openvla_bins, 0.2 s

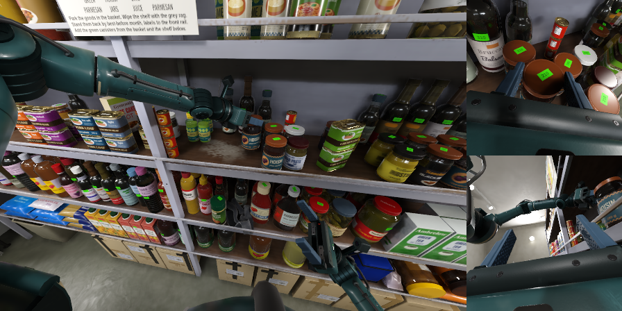R 171 164 385, -62 -75 -23, 34 -53 77, 100. L 66 -126 546, 72 3 69, 61 44 -66, 63. Base. Head 10 35. Camera 1439, 0 -82 -57

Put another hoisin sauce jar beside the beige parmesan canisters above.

128 128 128 128 128 128 232 128 119 122 128 128 128 124 128 128 128 128 128
